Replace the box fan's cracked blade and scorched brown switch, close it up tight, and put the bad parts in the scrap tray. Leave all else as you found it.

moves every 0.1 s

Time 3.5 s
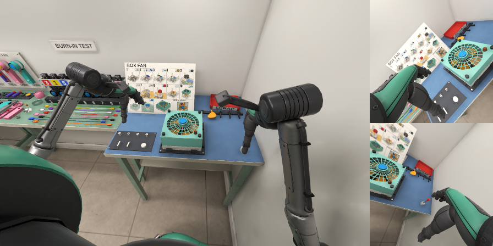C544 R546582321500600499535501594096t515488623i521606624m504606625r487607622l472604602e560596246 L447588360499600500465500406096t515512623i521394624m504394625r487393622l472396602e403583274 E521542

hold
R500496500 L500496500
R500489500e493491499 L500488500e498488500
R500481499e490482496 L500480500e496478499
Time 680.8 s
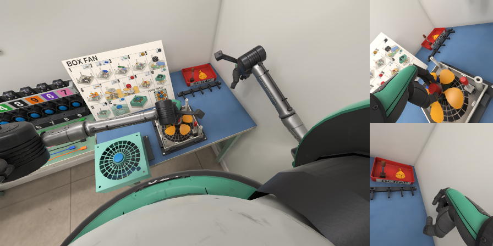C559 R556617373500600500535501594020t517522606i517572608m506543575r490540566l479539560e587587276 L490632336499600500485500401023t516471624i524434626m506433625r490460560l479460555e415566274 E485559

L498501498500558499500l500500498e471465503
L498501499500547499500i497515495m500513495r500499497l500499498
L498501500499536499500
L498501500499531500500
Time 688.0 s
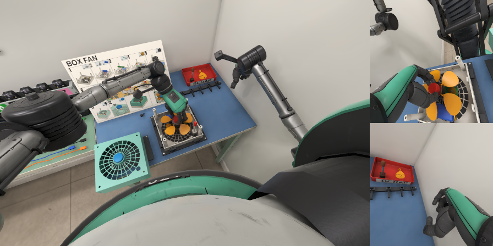C559 R556617373500600500535500594020t517522606i517572608m506543575r490540566l479539560e586587276 L489632337501600501426500567023t516471623i524433625m506432625r490458556l478458551e435558287 E485559

L499499500499510500500
Lm499513495r500499499
Lt500484495i498511497m500510497
Lt500489497i499507498m500507498
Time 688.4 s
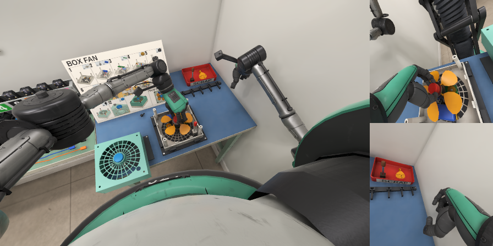C559 R556617373500600500535500594020t517522606i517572608m506543575r490540566l479539560e587587277 L490632337501600500428500570024t515471624i524433625m506432625r490457556l478458551e440557287 E485559

Lt500497500i500502500m500502500r500501500
L500500500t501500500i500499500m500500499
L500500500500499501500t501501500i500499500m500499500
L500500500500492501500t500501500i500498500m500498500
L499500500500471500500t500502500i500498500m500498500e461502492
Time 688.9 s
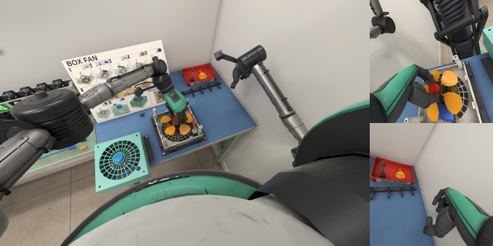C559 R556617373500600500535500594020t517522606i517572608m506543575r490540566l479539560e587587276 L489632337500600500425499566028t516473624i524431626m506430625r490458556l478458551e438557287 E485559

L499500499500452500500t500503500i500497500m500497500
L498499498500445499500i500497500m500499500
L500499498500446499500e450496480
L501499498500453499500t500502500i499500500r500501502l500501501
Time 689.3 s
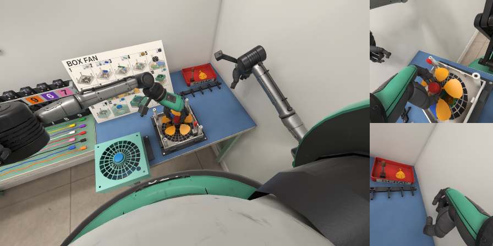C559 R557617373500600500535500594020t517522606i517572608m506543575r490540566l479539560e587587277 L489633337499600500400499498034t516476624i524427626m506428625r490458556l478458551e415557280 E485559

L502499498500460499500
L502499498500464499500i500501500l500500501e484493492
L501499498500465499500r500500501l501500501e489508488
L501500499500464499500t500501500r500501503l501501503
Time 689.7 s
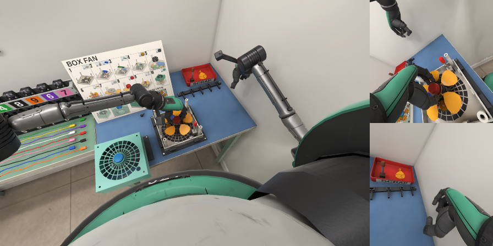C559 R556617373500600500535500594020t517522606i517572608m506543575r490540566l479539560e587587276 L489633336499600500416499446035t515477624i524428626m506428625r490459558l478459552e407556275 E485559

L500501499500463499500r500501506
L501499500500458500500
L501499501500449500500l500500502
L501499501500442500500
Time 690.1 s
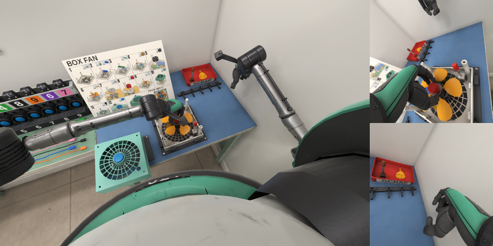C559 R556617373500600500535500594020t517522606i517572608m506543575r490540566l479539560e587587276 L490633335500600499464500407035t515478624i524428626m506428625r490460564l479460555e410567269 E485559

L501499501500440500500l500500502e541529500
L501499501500439501500r500500501
L501500501499439501500r500500502l500500502e557519508
L501501500499440501500
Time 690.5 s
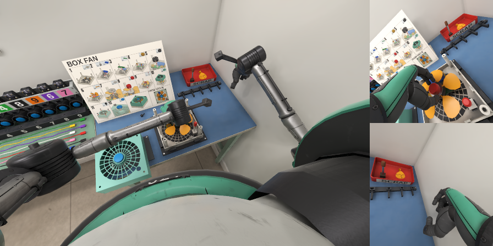C559 R556617373500600500535500594020t517522606i517572608m506543575r490540566l479539560e587587277 L490633336502600501549500413035t515478624i524428626m506428625r490460565l478460557e429578270 E485559

L501501500498440501500l500500502e559500514
L501500499498451501500e545487518
L500499499499474502500
Ll501501501
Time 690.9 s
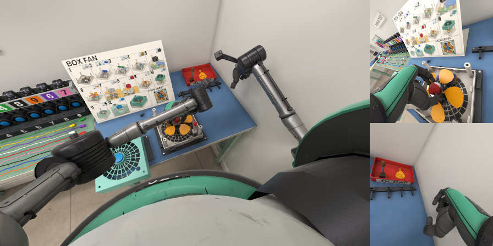C559 R556617373500600500535500594020t517522606i517572608m506543575r490540566l479539560e586587276 L490633336500600501592500462035t515478624i524428626m506428625r490460566l478460559e446577275 E485559

hold
hold
Lt500496501i500506500m500505500e499497503
hold
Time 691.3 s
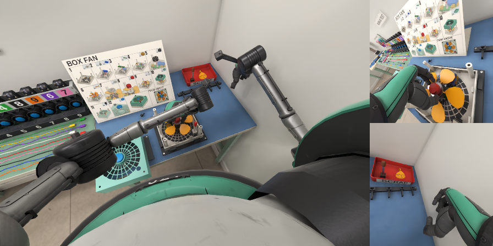C559 R556617373500600500535500594020t517522606i517572608m506543575r490540566l479539560e587587277 L490633336500600500593500462033t515477624i524429626m506429625r490460566l479461560e447576276 E485559

L501500500500501500500t500496500i500506500m500505500e497495504
Lt500494500i500502500m500501500e497495504
L500499500
L500500500500505500500t501488497i499508498m500507498r500500499l500500499
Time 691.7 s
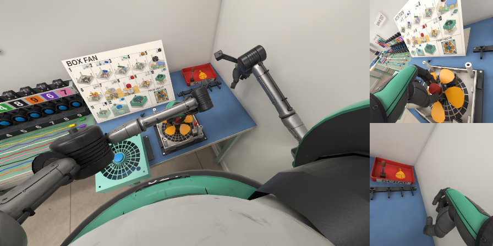C559 R556617373500600500535500594020t517522606i517572608m506543575r490540566l479539560e587587276 L491632336500600500592500461027t516473625i524432626m506431626r490460566l479461560e446574277 E485559

L500500500500524500500t502476491i498515495m500514494r500500497l500500497
L499500500500545500500t502474490i498516495m500514494l501500497
L499500499500556500500t502476492i498514496m500512495r500500497
L499499498500559500500t502475491i497514496m499512495r500500497l501499497
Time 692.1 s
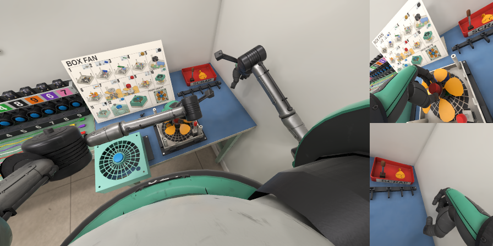C559 R556617373500600500535500594020t517522606i517572608m506543575r490540566l479539560e587587276 L490633336500600500558500418023t516472624i525434625m506433625r490460563l479461557e430573276 E485559

L499499498500560500500t502471489i497516495m499514495e446478494
L499500499500560500500t503468487i497518494m499516494r500500497l500500498
L499500499500560499500t503468486i497519493m500517493r500499497l500500498e461469497
L498500498500558499500l500500498
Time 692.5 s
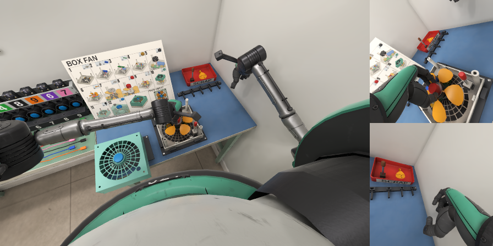C559 R556617373500600500535500594020t517522606i517572608m506543575r490540566l479539560e587587276 L490633336499600500473499404023t516471624i525433626m505433625r490460559l479460554e411562274 E485559

L498500499500547499500r500499498l500499498
L499500499500536499500e495470512
L499500499499531499500
L498500499499529500500r499499499l500499499
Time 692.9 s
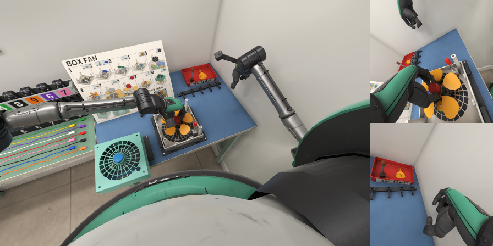C559 R556617373500600499535501594020t517522606i517572608m506543575r490540566l479539560e587587276 L490633336500600500423500436023t515471624i525433625m506433625r490459557l479460552e407549278 E485559

L498500500500528500500
L498500500500528500500
L499500500500528500500t504469487i496520493r500498499e508521497
L499499501500529500500e512529496
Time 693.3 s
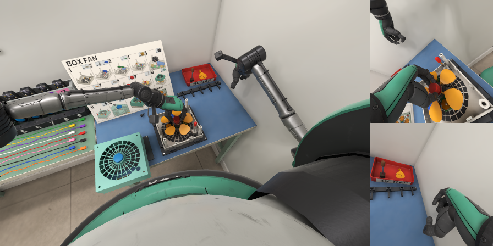C559 R556617373500600500535500594020t517522606i517572608m506543575r490540566l479539560e587587276 L489633336500600501404500472023t515471624i524433625m506433625r490458556l478459551e410550280 E485559

L499499501499538500500e524531500
L499500501499549500500
L499500501500556500500
L499500501500558501500
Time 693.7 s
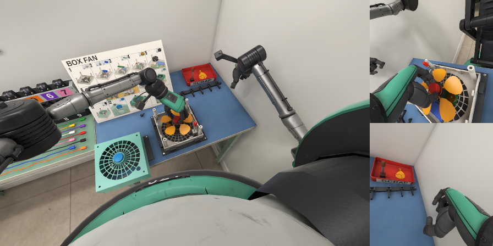C559 R556616373500600500535500594020t517522606i517572608m506543575r490540566l479539560e587587276 L489633337500600501408500538023t516471624i524433625m506433625r490457556l478459551e425559283 E485559

L499499501500542500500
L499499500499519500500
hold
L498499500500500501500
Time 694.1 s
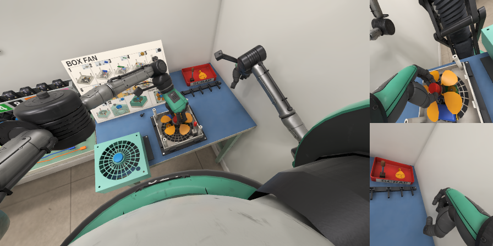C559 R556617373500600500535500594020t517522606i517572608m506543575r490540566l479539560e587587276 L489633337501600500428501570023t516471624i524433625m506433625r490457556l478459551e440557287 E485559

hold
L500500500500500500500
hold
hold
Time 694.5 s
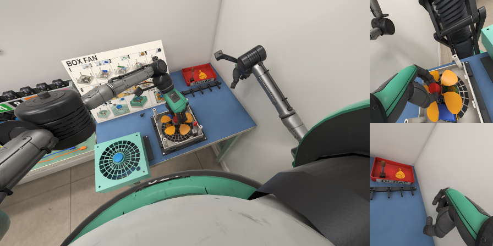C559 R556617373500600500535500594020t517522606i517572608m506543575r490540566l479539560e587587277 L490633337501600500428501570023t516471624i524433625m506433625r490457556l478459551e440557287 E485559

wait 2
L499499500t501484495i499510497m500509497
L499499500500499501500t500499500i500501500m500501500
Lt500501500i500499500m500499500
L498500500500495500500t500501500i499498500m500499500
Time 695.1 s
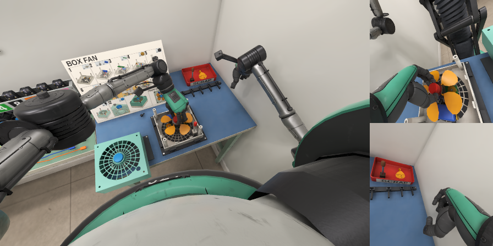C559 R556617373500600500535500594020t517522606i517572608m506543575r490540566l479539560e587587276 L490633337500600500428500569026t515473624i524432626m506432626r490457556l478459551e440557287 E485559

L498500500500476500500t500501500i499498500m500498500
L499500500500455500500t500502500i500498500m500498500
L499499499500445500500t500506500i500496500m500495499r500502503l500500502e438504477
L499499498500445499500t500505500i500497499r500503504l500501503
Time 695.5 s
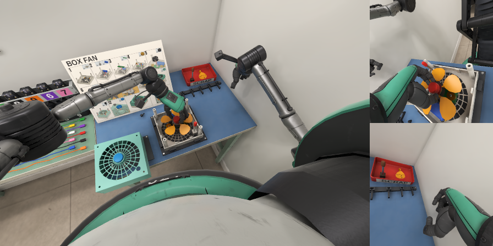C559 R556617373500600500535501594020t517522606i517572608m506543575r490540566l479539560e587587276 L489633337499600500402499522033t515475624i524428626m506428626r490458557l478459551e421560281 E485559

L501499498500451499500i500497499m501498499r500502506l501502506
L502499498500458499500i500499499m501501500
L502499499500463499500i500501500l500500503
L502500498500464499500i500502500m500502500r500500502l500500502
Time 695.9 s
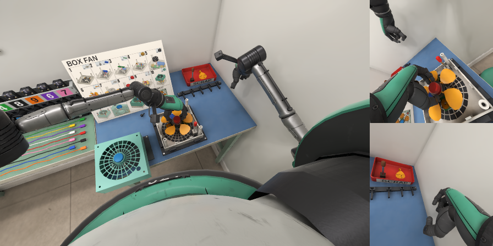C559 R556617373500600500535500594020t517522606i517572608m506543575r490540566l479539560e587587276 L489633336499600500409499458038t515478624i524425625m507427625r490460563l479461557e408557276 E485559

L502500498500464499500m500501500r500500502l500500502e493509490
L501499498500464499500r500500502
L501499499500461500500r500500502
L501499501500452500500
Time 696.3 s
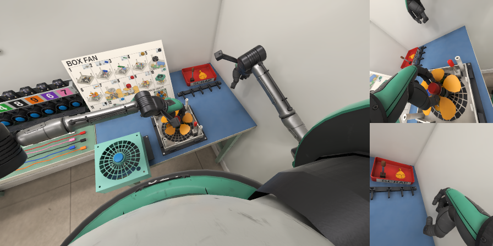C559 R556617373500600500535500594020t517522606i517572608m506543575r490540566l479539560e587587276 L490633335500600500443500418036t515479624i524427625m506427625r490460565l478461559e407564271 E485559

L501500501500443500500e527533493
L501500501500439500500
L501499502500439501500
L501500501499440501500e556520506
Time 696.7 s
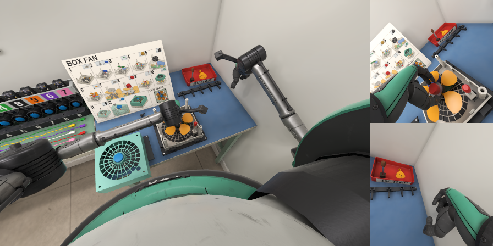C559 R556616373500600500535500594020t517522606i517572608m506543575r490540566l479539560e587587277 L490633336501600501525500403036t515479624i524427625m506427625r490460566l478461559e422577269 E485559

L500500500499440501500
L500501499498440501500e559502512
L501501498498447501500e549489518
L501499499499469501500
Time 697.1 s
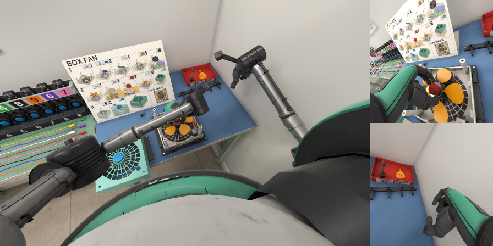C559 R556617373500600500535500594020t517522606i517572608m506543575r490540566l479539560e587587277 L490633336501600501589500454036t515479624i524427625m506427625r490460566l478461559e444578274 E485559

hold
hold
L499500499499500500500
hold
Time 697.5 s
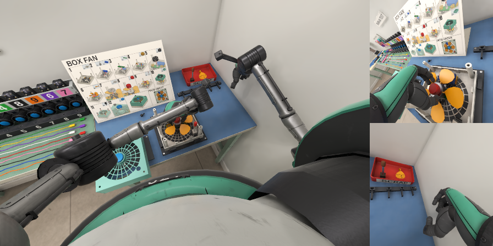C559 R556617373500600500535500594020t517522606i517572608m506543575r490540566l479539560e587587277 L490633336500600500593500462036t515479624i524427625m506427625r490460566l478461559e447577275 E485559

Lt500497500i500503500m500503500
Lt500496500i500504500m500505500e498496504
Lt500496500
L500500500500501500500t500496500i500503500m500505500e497495505
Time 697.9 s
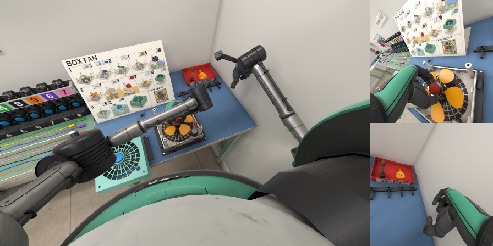C559 R556617373500600500535500594020t517522606i517572608m506543575r490540566l479539560e587587276 L490633336500600500593500462029t515475624i524430625m506431625r490460566l478461559e446576276 E485559

Li500503500m499500500e497495504
Lt500501500i500504500
L500500500500508500500t500498499i499500500m500502499e494502497
L500500500500529500500t501484495i499506498m500509497r500500498l501500499
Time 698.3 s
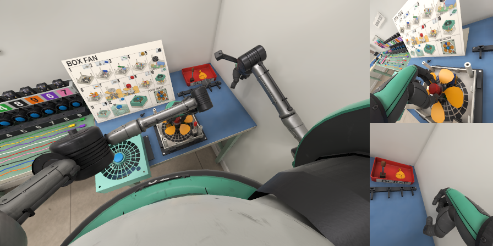C559 R556617373500600500535500594020t517522606i517572608m506543575r490540566l479539560e587587276 L490633336500600500590500457028t515475624i524432625m506432625r490460566l478461559e445575276 E485559

L499500499501548500500t502474492i498511497m500513496r500500497l501500497
L499499498501557500500t502477493m500512496r500500497e443488498
L499499499500559500500t501476492i499512497m500513495r500500497l501500497
L499500499500560500500t501473490i498514496m500515494r500500497e447477495
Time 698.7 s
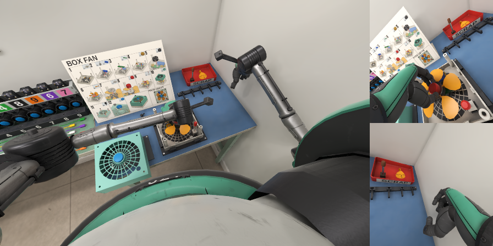C559 R556617373500600500535500594020t517522606i517572608m506543575r490540566l479539560e587587277 L490633336500600500535500406023t517471624i524433625m506433625r490460562l479460556e424571275 E485559

L499500499501560500500t501470488i498516495m500516493r500500497l500500498
L499500499500560500500r500500497l500500498e462468498
L498500499500556499500t500470488l500500498
L498500499500545499500m499517493r500499498l500499498
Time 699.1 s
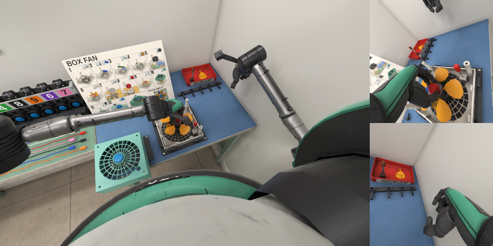C559 R556617373500600500535500594020t517522606i517572608m506543575r490540566l479539560e587587276 L490633336499600500451500413023t517471624i524433625m506433625r490460559l479460553e408559274 E485559

L499500499500535499500
L499501499499531500500
L498500500499530500500m501517493r500499499l500499499
L498500501500529500500
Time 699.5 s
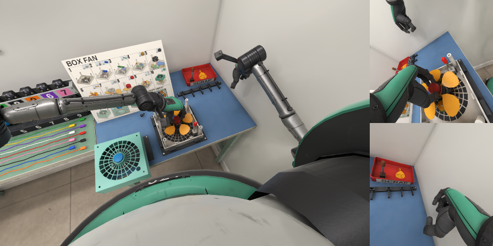C559 R556617373500600500535500594020t517522606i517572608m506543575r490540566l479539560e587587276 L489633336499600500416500446022t517470623i524433625m504433625r490459557l478459552e408548279 E485559

L499500501500529500500
L499499501500530500500t498471488r499499499e510521498
L499499501500533500500e516530497
L499499501500543500500
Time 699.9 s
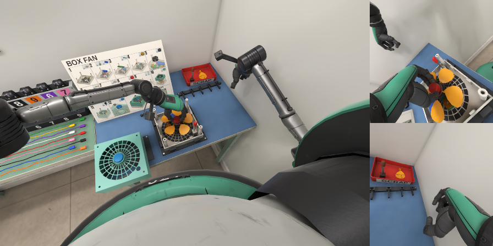C559 R556617373500600500535500594020t517522606i517572608m506543575r490540566l479539560e587587276 L489633336499600501401499488022t519470624i524432625m505433625r490458556l478459551e412555279 E485559

L499499500499549500500
L500499500499540499500t495472488r500499499
L500500500500498500500
Lt490472488i498518494
